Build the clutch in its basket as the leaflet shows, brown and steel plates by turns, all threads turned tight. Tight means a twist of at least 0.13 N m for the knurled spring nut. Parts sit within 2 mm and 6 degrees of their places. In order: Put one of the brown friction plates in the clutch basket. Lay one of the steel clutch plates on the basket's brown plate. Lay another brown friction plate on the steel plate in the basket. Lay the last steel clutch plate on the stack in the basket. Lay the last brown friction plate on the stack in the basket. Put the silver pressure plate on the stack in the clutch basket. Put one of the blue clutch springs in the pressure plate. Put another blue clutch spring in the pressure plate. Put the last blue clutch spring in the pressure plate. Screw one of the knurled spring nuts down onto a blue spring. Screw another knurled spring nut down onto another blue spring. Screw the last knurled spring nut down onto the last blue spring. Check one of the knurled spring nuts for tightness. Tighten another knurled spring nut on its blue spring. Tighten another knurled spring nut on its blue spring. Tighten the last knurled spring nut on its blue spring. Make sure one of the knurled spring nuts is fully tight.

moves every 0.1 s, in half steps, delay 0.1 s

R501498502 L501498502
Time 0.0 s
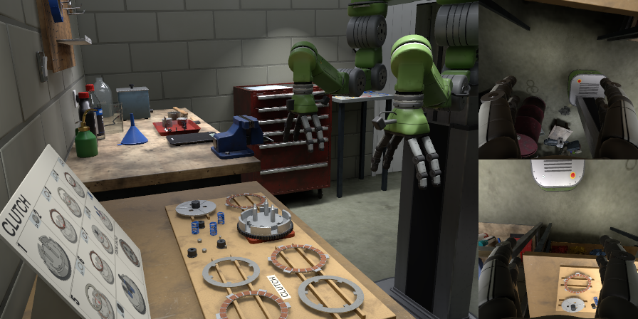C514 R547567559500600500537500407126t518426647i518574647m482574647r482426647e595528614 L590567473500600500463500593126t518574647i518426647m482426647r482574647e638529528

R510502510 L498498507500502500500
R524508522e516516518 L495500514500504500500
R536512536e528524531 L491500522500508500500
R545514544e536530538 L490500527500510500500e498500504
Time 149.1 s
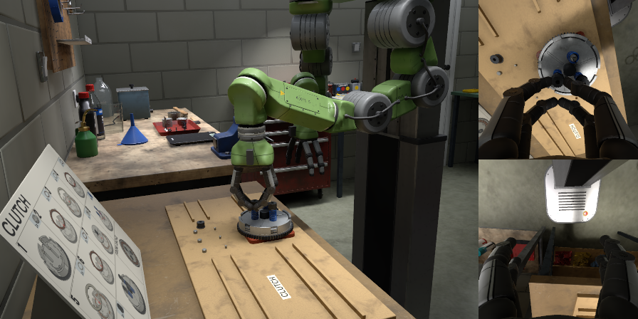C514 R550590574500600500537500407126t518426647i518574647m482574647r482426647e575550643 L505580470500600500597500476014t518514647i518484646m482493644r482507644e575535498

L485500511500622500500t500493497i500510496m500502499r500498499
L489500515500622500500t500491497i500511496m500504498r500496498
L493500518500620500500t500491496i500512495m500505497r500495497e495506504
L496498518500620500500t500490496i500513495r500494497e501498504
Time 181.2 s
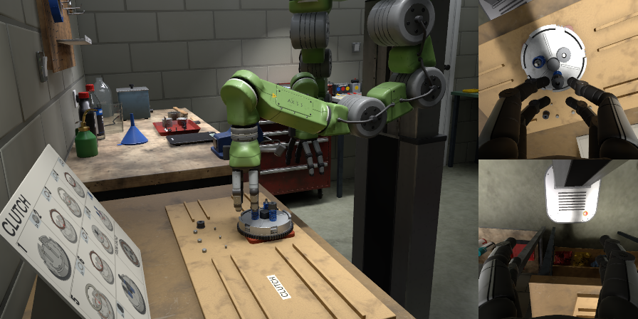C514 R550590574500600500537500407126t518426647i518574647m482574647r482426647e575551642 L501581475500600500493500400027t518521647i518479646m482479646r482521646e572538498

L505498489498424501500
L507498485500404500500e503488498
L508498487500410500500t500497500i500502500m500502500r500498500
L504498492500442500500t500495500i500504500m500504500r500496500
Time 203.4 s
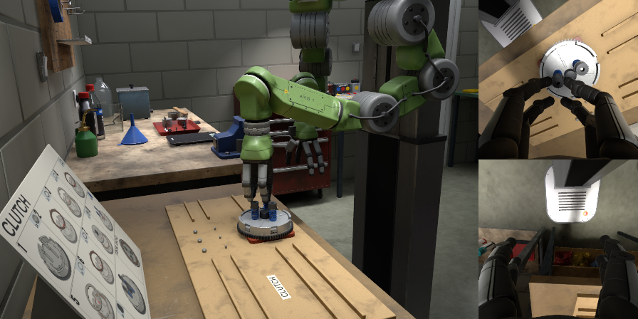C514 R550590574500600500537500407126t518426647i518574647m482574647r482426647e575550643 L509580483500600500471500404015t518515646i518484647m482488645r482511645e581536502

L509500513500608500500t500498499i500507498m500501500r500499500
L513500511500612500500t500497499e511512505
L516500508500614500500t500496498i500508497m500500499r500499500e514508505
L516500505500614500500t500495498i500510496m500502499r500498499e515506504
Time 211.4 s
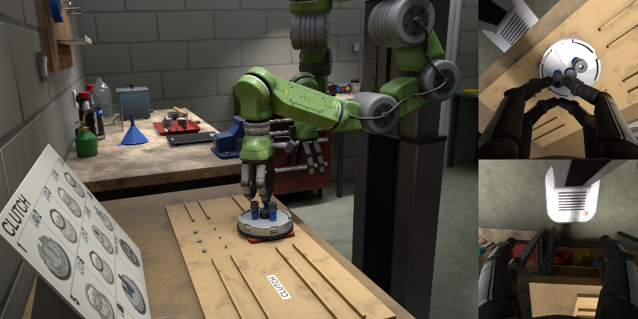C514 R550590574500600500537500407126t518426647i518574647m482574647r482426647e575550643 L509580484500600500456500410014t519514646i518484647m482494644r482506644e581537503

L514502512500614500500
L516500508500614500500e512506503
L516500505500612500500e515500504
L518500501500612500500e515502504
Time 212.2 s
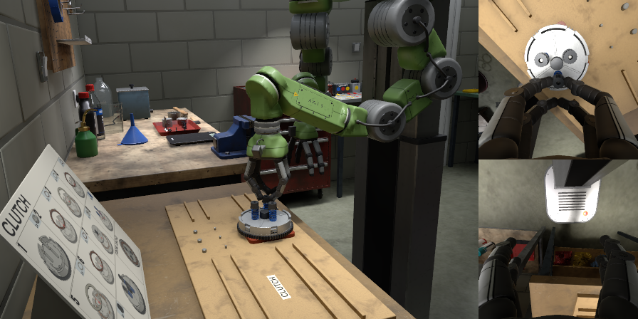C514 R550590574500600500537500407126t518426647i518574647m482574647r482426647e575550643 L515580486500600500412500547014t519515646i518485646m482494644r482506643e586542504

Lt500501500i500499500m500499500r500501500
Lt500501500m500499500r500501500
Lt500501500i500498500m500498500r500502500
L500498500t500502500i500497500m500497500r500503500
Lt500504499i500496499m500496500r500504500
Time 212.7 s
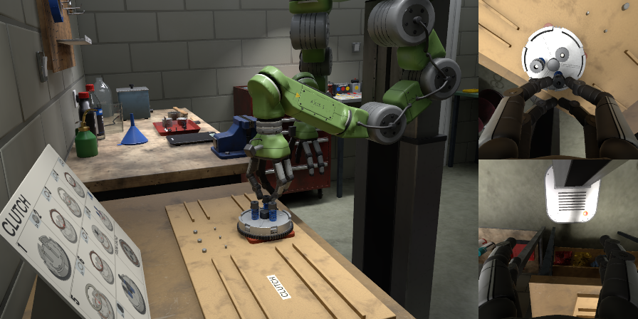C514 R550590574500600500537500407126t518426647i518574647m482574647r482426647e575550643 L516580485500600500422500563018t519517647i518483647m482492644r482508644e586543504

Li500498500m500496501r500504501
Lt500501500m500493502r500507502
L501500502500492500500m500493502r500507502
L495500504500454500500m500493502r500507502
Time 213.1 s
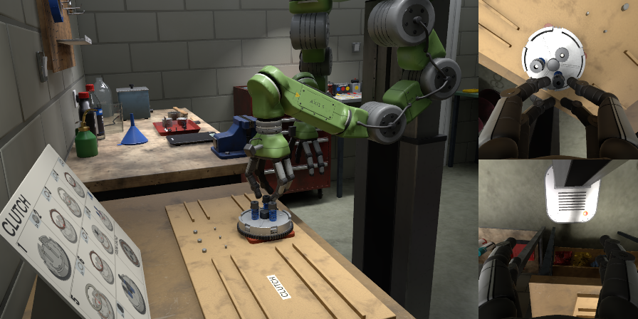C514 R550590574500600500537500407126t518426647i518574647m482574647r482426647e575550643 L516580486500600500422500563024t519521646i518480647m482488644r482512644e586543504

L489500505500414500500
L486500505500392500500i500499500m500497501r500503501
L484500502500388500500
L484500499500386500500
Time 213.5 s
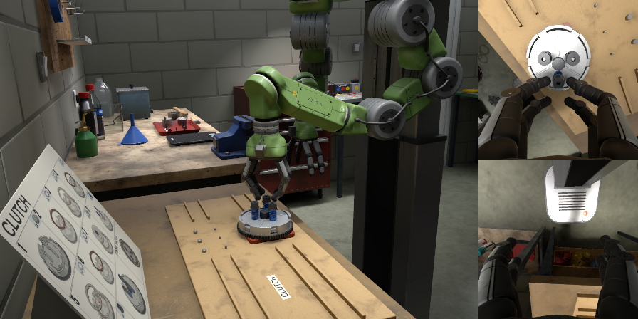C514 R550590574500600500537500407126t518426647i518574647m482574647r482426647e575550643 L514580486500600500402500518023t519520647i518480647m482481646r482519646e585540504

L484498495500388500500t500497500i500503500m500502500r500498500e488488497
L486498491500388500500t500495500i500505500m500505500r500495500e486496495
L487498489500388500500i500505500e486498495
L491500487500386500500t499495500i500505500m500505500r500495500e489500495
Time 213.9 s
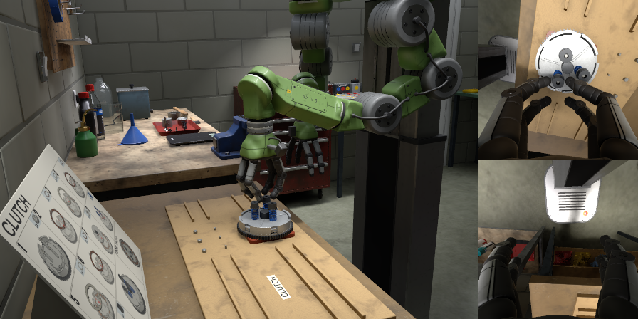C514 R550590574500600500537500407126t518426647i518574647m482574647r482426647e575550643 L510580486500600500419501441020t519517647i518482647m482482647r482518646e582537503

L494500485498394501500t499499500i500503499m500501500r500499500e492498496
L497500490498434501500t500495498i500507497m500505498r500495498e496496498
L500502497500484500500t500493497i500513495m500509496r500491496e500500500
L503502508500542500500t500491496i500515494m500511495r500489495
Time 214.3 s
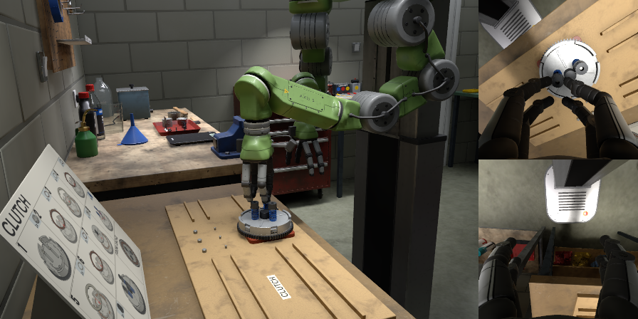C514 R550590574500600500537500407126t518426647i518574647m482574647r482426647e575550643 L509580483500600500474500403016t518515647i518483647m482486646r482514646e581536502

L507502512500586500500
L511500515500610500500t500491496m500505498r500495498
L514500512500614500500
L516500508500614500500e514508505
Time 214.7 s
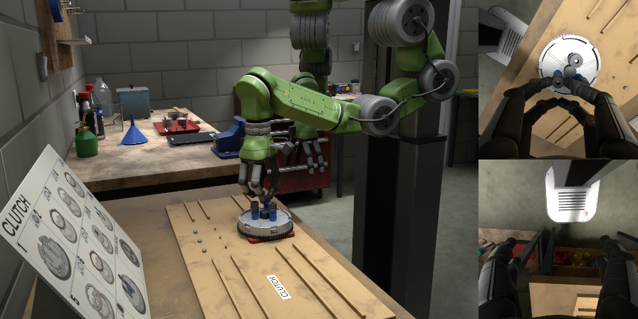C514 R550590574500600500537500407126t518426647i518574647m482574647r482426647e575550643 L510580485500600500432500427014t518514646i518484646m482494643r482506643e582539503

L519500506500614500500e515500504
L520500503500612500500e515500504
L519500499502612499500
L518500494502614499500
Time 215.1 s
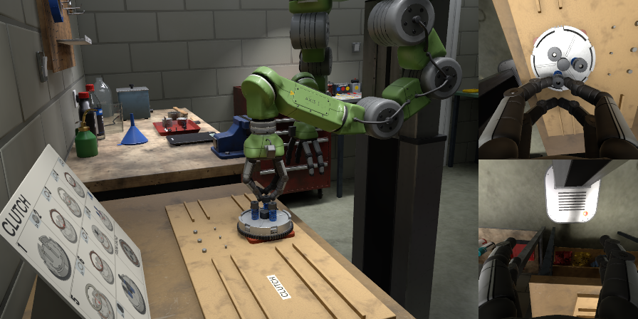C514 R550590574500600500537500407126t518426647i518574647m482574647r482426647e575550643 L513581487500600500400500498014t518515646i518485646m482494643r482506643e585540504

L517500493500606500500t500493498i499510497m500503499r500497499
L510498493500566500500t500498499i500503499m500501500r500499500
L503498498500516500500t500501500i500499500m500499500r500501500
L494498502500456500500m500499500r500501500
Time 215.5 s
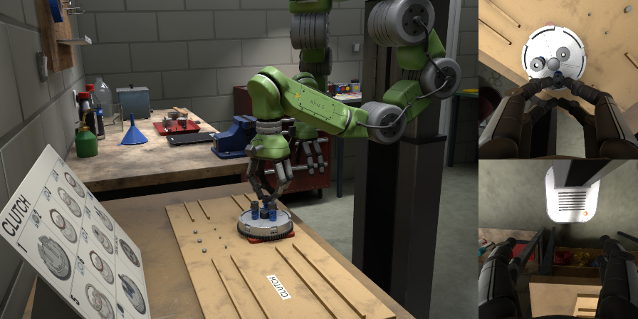C514 R550590574500600500537500407126t518426647i518574647m482574647r482426647e575550643 L516580486500600500421500562015t518515647i518485646m482493643r482507643e586543504

L489498505500412500500t500501500i500498500m500498500r500502500
L486500505500392500500t500502500i500498500m500497500r500503500
L484500502500388500500t500503500i500496500m500497500r500503500
L484500499500386500500i500498500
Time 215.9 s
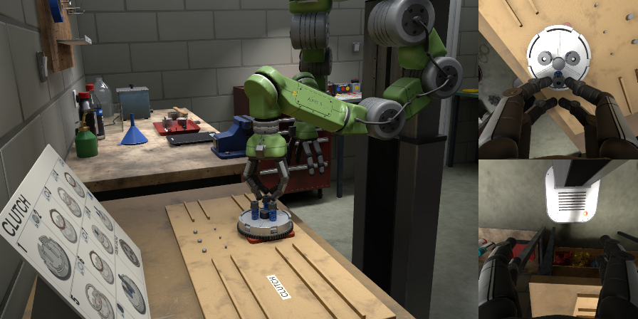C514 R550590574500600500537500407126t518426647i518574647m482574647r482426647e575550643 L514580486500600500402500517019t518517647i518482647m482491643r482509643e585540504

L484498495500386500500t500497500i500503500m500497503r500504503e488488497
L487498492500388500500t500495500i500505500m500498503r500502503e486496495
L487498489498388501500t500495500i500505500e486498495
L489500485498388501500t500498500i500502500e489498495
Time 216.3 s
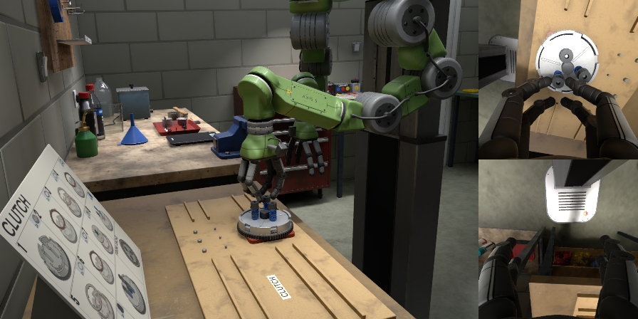C514 R550590574500600500537500407126t518426647i518574647m482574647r482426647e575550643 L511580486501600500419501441018t518517647i518483647m482488646r482513646e583537503

L492500486500394500500t500497499i500506498m500503499r500497499e491498494
L497500490500434500500t500494497i500511495m500508496r500492496e495498496
L500502497500484500500t500491496i500515494m500512495r500489495e500502500
L505502506500542500500
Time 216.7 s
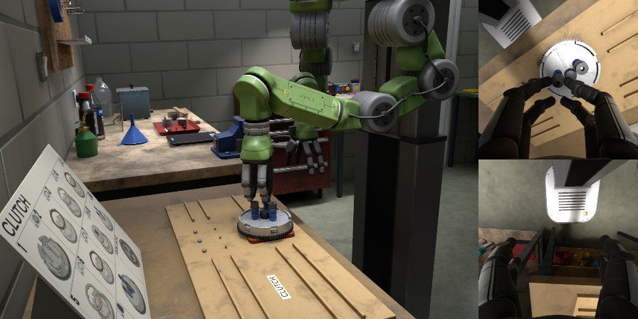C514 R550590574500600500537500407126t518426647i518574647m482574647r482426647e575550643 L509580483500600500474500403015t518515647i518483647m482490645r482510645e581536502

L507500512500586500500t500492497i500515495r500494498
L511500515500610500500
L514500512500614500500t500491497i500514495
L516500508500614500500e515508504
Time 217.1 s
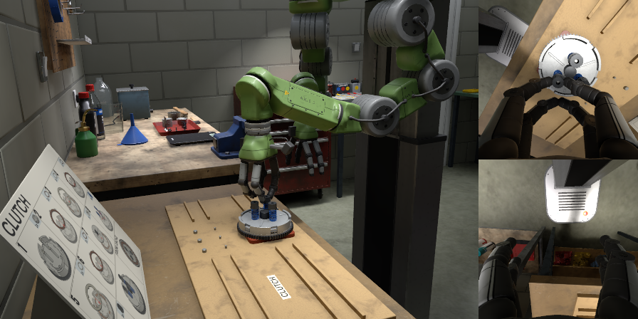C514 R550590574500600500537500407126t518426647i518574647m482574647r482426647e575550643 L510580485500600500432500427014t518514646i518484646m482494644r482507644e582539503

L516500505500614500500e518498504
L518500501500612500500e517500503
L519500499502612499500e512512503
L518500494502614499500
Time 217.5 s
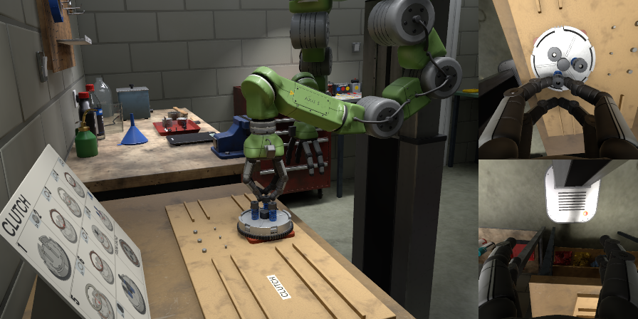C514 R550590574500600500537500407126t518426647i518574647m482574647r482426647e575550643 L513580487500600499400500498014t518515646i518484646m482494644r482506644e585540504

L517502493500606500500t500493497i500510496m500504498r500496498
L511500495500566500500t500498499i500503499m500502499r500498499
L505498496t500501500i500499500m500499500r500501500
Lt500501500i500498500m500499500r500501500
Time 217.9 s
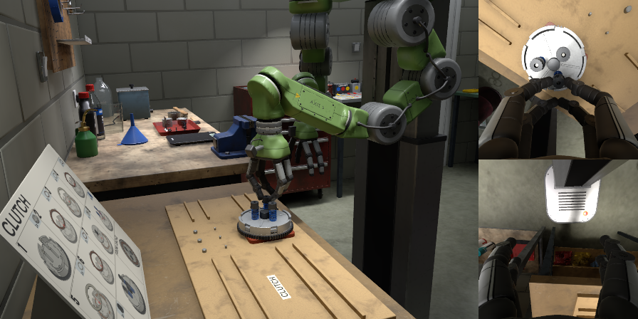C514 R550590574500600500537500407126t518426647i518574647m482574647r482426647e575550643 L516581486500600500421500562015t518516647i518485646m482494644r482507644e586544504

L500498500t500501500i500498500m500498500r500502500
Lt500502500i500497500m500497500r500503500
Lt500504500i500496500m500493501r500507501
Lt500503500i500497500m500491502r500509502
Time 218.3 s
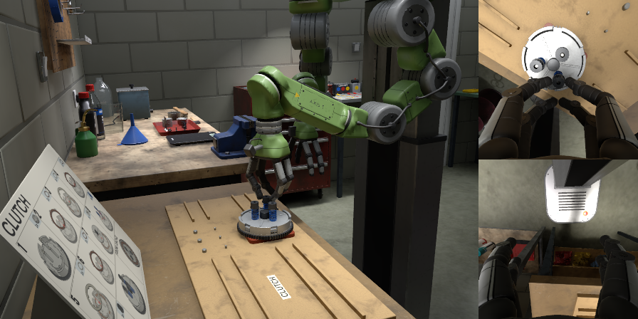C514 R550590574500600500537500407126t518426647i518574647m482574647r482426647e575550643 L516580486500600500422500563020t518518647i518482647m482491644r482509644e586543504

Li500499500m500491502r500508502
L500500500501492502500r500506502
L495500504501454502500m500496501r500504501
L489500505500414500500
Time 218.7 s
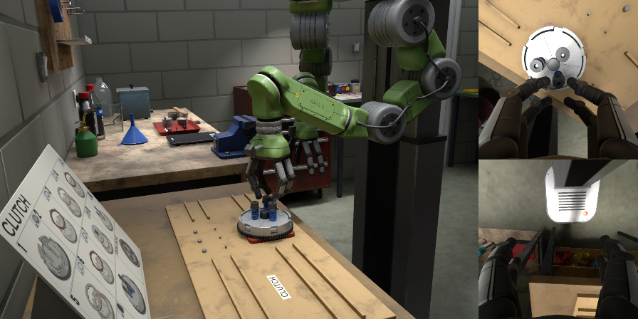C514 R550590574500600500537500407126t518426647i518574647m482574647r482426647e575550643 L516580486500600500419500559025t518521647i518480647m482482646r482518646e586543504

L485500503500392500500
L484500502500388500500m500499500
L484500499500388500500
L484498495500388500500t500496500i500503500m500502500r500497500e488482497
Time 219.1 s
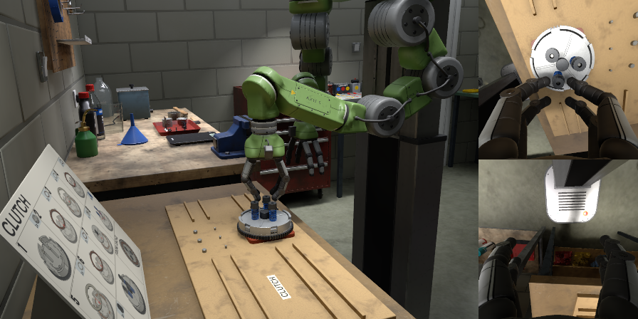C514 R550590574500600500537500407126t518426647i518574647m482574647r482426647e575550643 L513580487500600500401500487025t518521647i518480647m482481646r482520646e585539504

L486498491500386500500t500494500i500505500m500504500r500495500e485494496
L487498489500386500500e486498495
L491500487500388500500t500495500i500505500m500504500r500495500e489498495
L494500485500396500500t500499500i500500499m500504500r500496500e492498496
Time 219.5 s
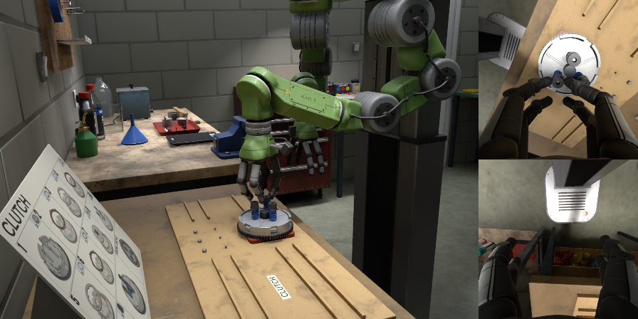C514 R550590574500600500537500407126t518426647i518574647m482574647r482426647e575550643 L510580485500600500441500420017t518516647i518483647m482484646r482516647e582537503

L497500490500434500500t500497498i500504498m500502499r500498499e495500496
L500502497500484500500t500494497i500509496m500506497r500494497e499504498
L503502508500542500500t500490496i500515495m500510496r500490495
L507500512500586500500t500492497i500513496m500508497r500492497
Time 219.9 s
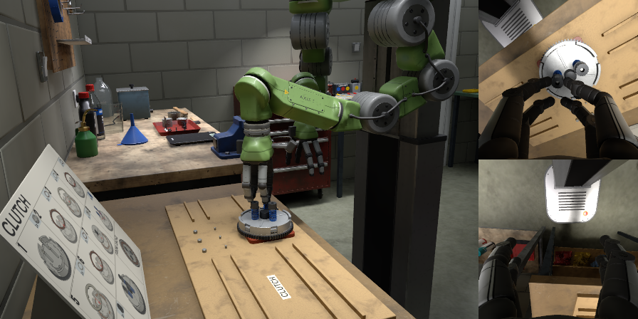C514 R550590574500600500537500407126t518426647i518574647m482574647r482426647e575550643 L509581483500600500471500404015t518514646i518483646m482488645r482511645e581537502

L511500515498610501500t500492497i500513496
L514500512500614500500t500491496i500514495m500504498r500496498
L517500510500614500500r500496498e514504505
L518500507500614500500e516498505
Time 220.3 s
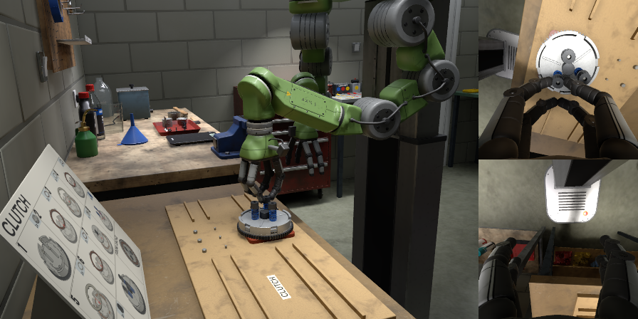C514 R550590574500600500537500407126t518426647i518574647m482574647r482426647e575550643 L511581486500600500413500451014t518514646i518484646m482493643r482506643e582540503

L520500503500612500500e518498504
L519500499500612500500
L518500494500612500500
L517500493500606500500t500493498i500509497m500503499r500497499
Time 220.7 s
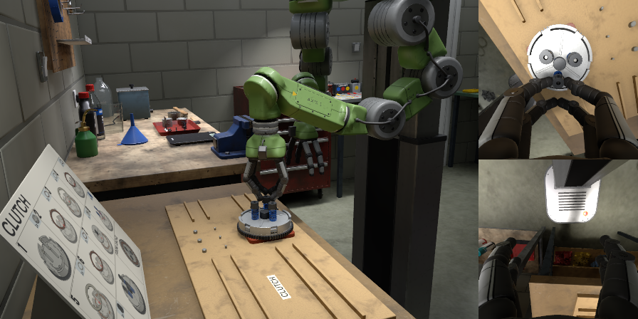C514 R550590574500600500537500407126t518426647i518574647m482574647r482426647e575550643 L514581486500600500404500528014t518515646i518485646m482493643r482506643e585541504

L510498493500566500500t500497499i500503499m500501500r500499500
L503496498500516500500t500501500i500499500m500499500r500501500
L495498504500456500500t500501500m500499500r500501500
L489498505500414500500t500502500i500498500m500498500r500502500
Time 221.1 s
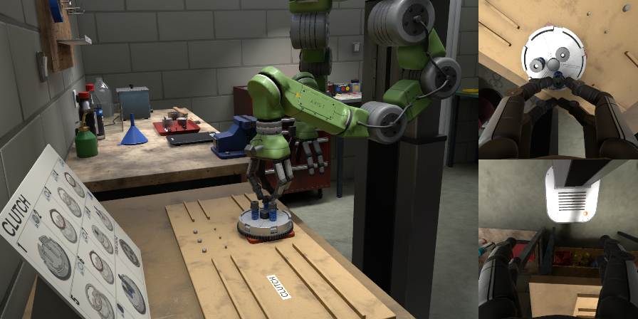C514 R550590574500600500537500407126t518426647i518574647m482574647r482426647e575550643 L516580486500600500419500559017t518517647i518484646m482492643r482507643e586543504

L485500503500392500500i500498500m500497500r500503500
L484500502500386500500t500503500i500496500m500496500r500504500
L484500499500386500500i500498500m500494501r500506501
L485498496500388500500t500496499i500503500m500497503r500504503e488488497
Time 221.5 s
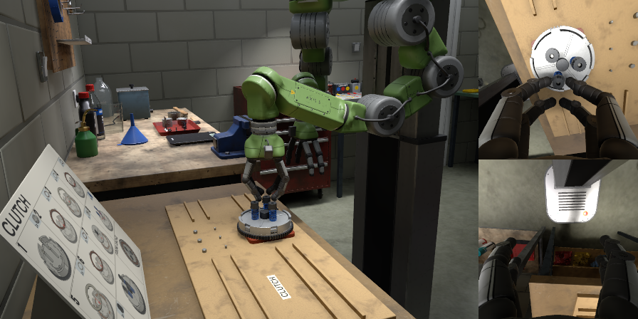C514 R550590574500600500537500407126t518426647i518574647m482574647r482426647e575550643 L513581486500600500401500487022t518519647i518481646m482489643r482510643e585539504

L486498491501388502500t500494500i500505500r500502503e484500495
L486498488501386502500e486500495
L489500485500386500500t500499500i500501500m500500501r500501501e486496495
L495500486500396500500t500498498i500507497m500504498r500497498e489496495
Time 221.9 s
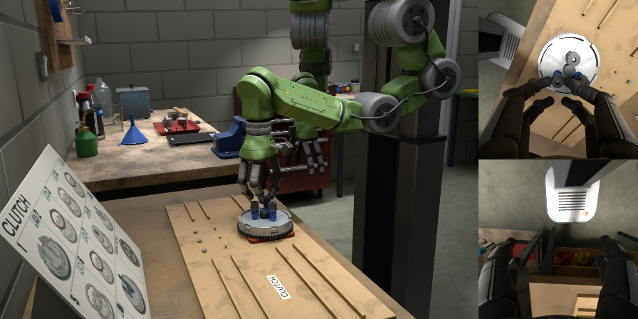C514 R550590574500600500537500407126t518426647i518574647m482574647r482426647e575550643 L509580485500600500440500420016t518515647i518482647m482486646r482513646e582537503

L498500491500434500500t500494496i500512495m500509496r500492496e495500496
L500502497500484500500t500491496i500515494m500512495r500489495e497504500
L502502506500542500500t500492497m500508497
L507500512500588500500
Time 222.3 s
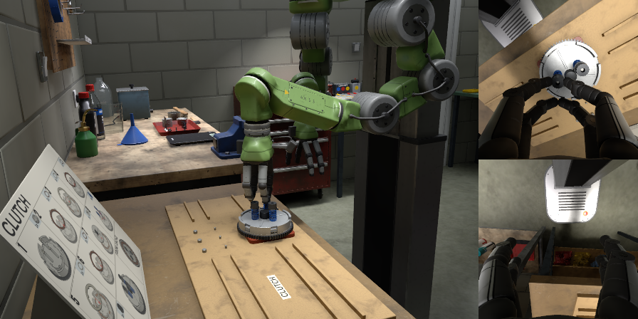C514 R550590574500600500537500407126t518426647i518574647m482574647r482426647e575550643 L509581483500600500471500404014t518514645i518484646m482494643r482507643e581537502

L511500515500610500500
L514500512500614500500
L514500509500612500500e515506504
L516500505500612500500e518500504
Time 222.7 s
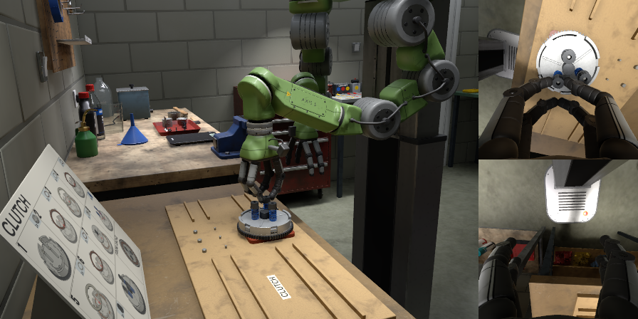C514 R550590574500600500537500407126t518426647i518574647m482574647r482426647e575550643 L511581486500600500413500451014t518515646i518484646m482494643r482506643e582540503

L518500504501612502500e518500504
L519500499501614502500e515506504
L519500496500614500500e511514502
L517500493500606500500t500494498i500509497m500503499r500497499
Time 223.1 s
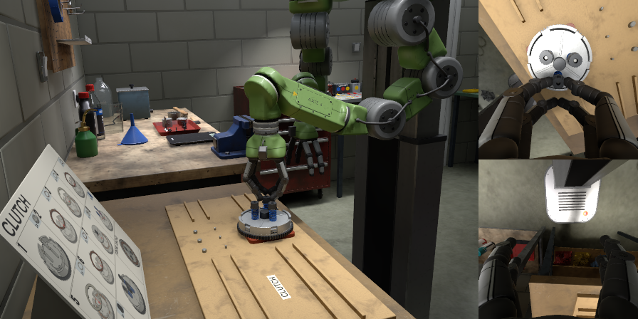C514 R550590574500600500537500407126t518426647i518574647m482574647r482426647e575550643 L514581486500600500404499528014t519515646i518485646m482494643r482506643e586541504

L511498495500566500500t500498499i500503499m500501499r500499499
Lt500500499i500499500m500499500r500501500
L502498499t500501500i500498500r500501500
Lt500501500i500498500m500498500r500502500
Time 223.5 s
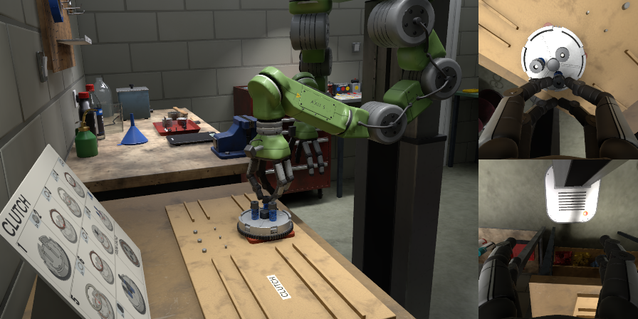C514 R550590574500600500537500407126t518426647i518574647m482574647r482426647e575551643 L516581486500600500422500563017t519517646i518484646m482493643r482507643e586543504

L500498500500498500500t500502500i500497500m500497500r500503500
Lt500502500m500497500r500503500
L501498502500492500500i500499500
L495498504500454500500i500499500m500493502r500506502
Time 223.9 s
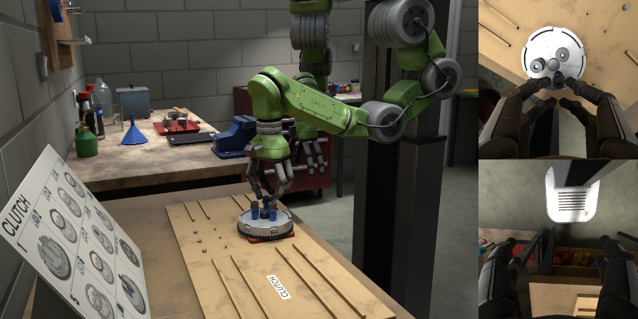C514 R550590574500600500537500407126t518426647i518574647m482574647r482426647e575551643 L516580486500600500422500562022t519519646i518481646m482490643r482510643e586543504

L488500507500414500500m500492502r500507502
L485500506500392500500t500501500m500492502r500508502
L484500502500388500500m500495502r500506502
L483500497500388500500m500497501e489480498
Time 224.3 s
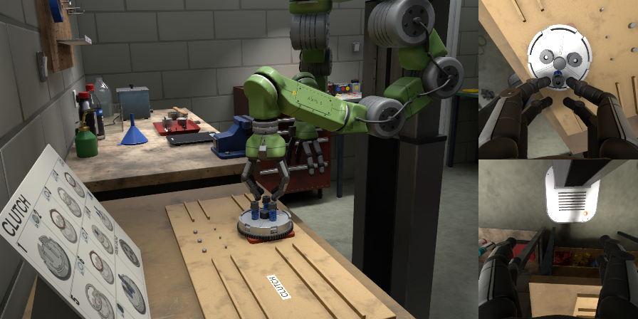C514 R550590574500600500537500407126t518426647i518574647m482574647r482426647e575551643 L513580487500600500400500507023t519520646i518480646m482482645r482517645e585540504

L484500495500388500500t500498500i500502500m500501501r500500501e485490496
L486498491500386500500t500496500i500504500m500504500r500496500e485496496
L489498488500386500500e486498495
L491498487500388500500t500496500i500504500m500505500r500496500e488498497
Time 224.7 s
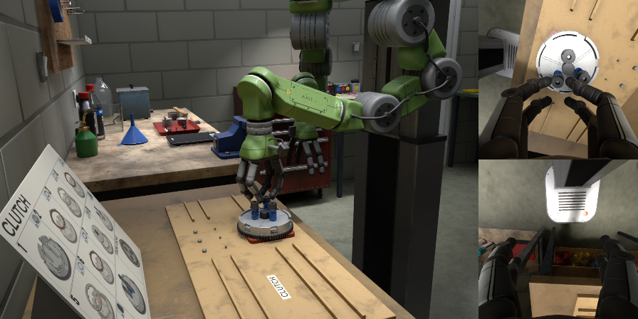C514 R550590574500600500537500407126t518426647i518574647m482574647r482426647e575550643 L510580485500600500426500433019t519517646i518482646m482483646r482517646e583537503

L493500488500396500500t500496500i500499500m500504500r500496500e489498495
L496502491500434500500t499500500i500502500m500501500r500499500e495500496
L500502497500482500500t500497499i500507498m500504498r500495498e499504498
L505502506500542500500t500494497i500513495m500509496r500491496
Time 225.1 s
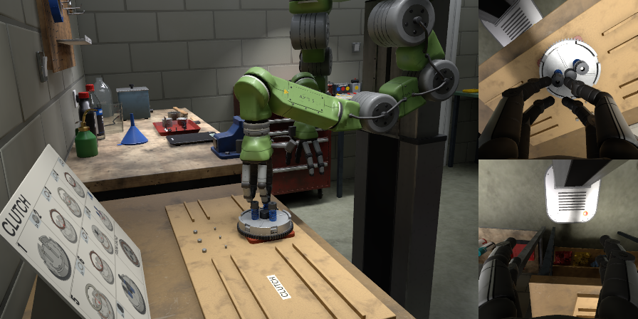C514 R550590574500600500537500407126t518426647i518574647m482574647r482426647e575550643 L508581483500600500475500403017t518516647i518482647m482487646r482514646e581536502

L509500513500588500500t500492496i500514494m500511495r500489495
L512500513498610501500t500492497i500513495r500492497
L514500512500614500500t500491497i500513495e511510505
L516500508500612500500i500513496e514502505
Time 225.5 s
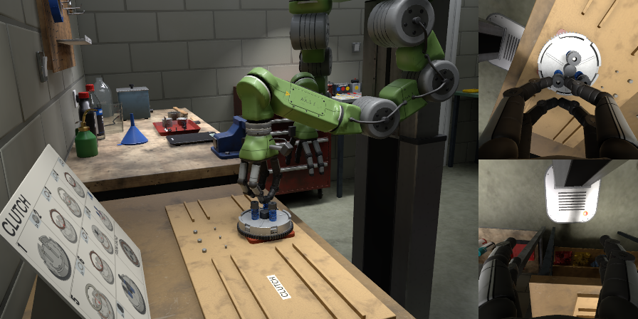C514 R550590574500600500537500407126t518426647i518574647m482574647r482426647e575550643 L510581486500600500425500434014t518515646i518484646m482494643r482507643e582540503

L518500504500614500500e515502504
L518500501500614500500e515502504
L519500499500614500500
L518500494500612500500
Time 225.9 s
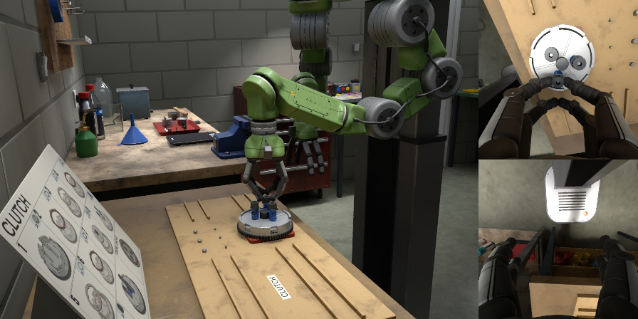C514 R550590574500600500537500407126t518426647i518574647m482574647r482426647e575550643 L513581487500600500400500509014t518514646i518484646m482494643r482507643e585540504

L516500491500604500500t500493498i500510497m500503499r500497499
L510498493500566500500t500498499i500503499m500501500r500499500
L502496496500516500500t500501500i500499500m500499500r500501500
L496498501500458500500i500498500m500499500r500501500
